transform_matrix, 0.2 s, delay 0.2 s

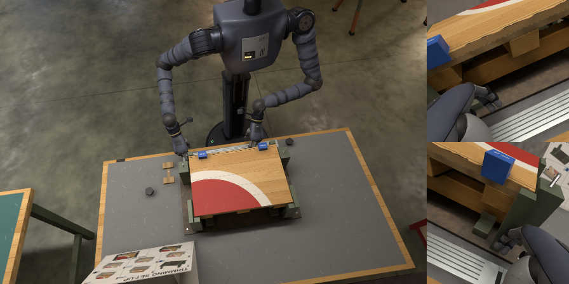R 293 -397 67, 3 29 -96, 99 -12 0, 63, tips 15 7 124, 24 86 125, 6 84 125, -10 40 66, -22 39 59. L 329 -78 68, -4 -30 -95, -99 12 1, 64, tips 15 -7 125, 24 -86 125, 6 -86 125, -10 -40 66, -21 -39 60. Base. Camera 1003 -405 1339, -50 10 -86, 27 96 -5
right matrix: 0.113 0.993 0.031 0.293 0.951 -0.117 0.288 -0.397 0.289 -0.003 -0.957 0.067; gripper: 0.063; thumb: 0.015 0.007 0.124; index: 0.024 0.086 0.125; middle: 0.006 0.084 0.125; ring: -0.010 0.040 0.066; little: -0.022 0.039 0.059
left matrix: -0.108 -0.993 -0.041 0.329 -0.948 0.116 -0.295 -0.078 0.298 0.007 -0.955 0.068; gripper: 0.064; thumb: 0.015 -0.007 0.125; index: 0.024 -0.086 0.125; middle: 0.006 -0.086 0.125; ring: -0.010 -0.040 0.066; little: -0.021 -0.039 0.060
base: 0.000 0.000 0.000

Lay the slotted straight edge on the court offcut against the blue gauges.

right matrix: 0.112 0.993 0.030 0.294 0.950 -0.116 0.289 -0.395 0.290 -0.004 -0.957 0.050; gripper: 0.066; index: 0.024 0.087 0.125; middle: 0.007 0.090 0.125; little: -0.022 0.039 0.060
left matrix: -0.109 -0.993 -0.037 0.331 -0.951 0.115 -0.288 -0.078 0.290 0.004 -0.957 0.050; index: 0.024 -0.087 0.125; little: -0.021 -0.039 0.059
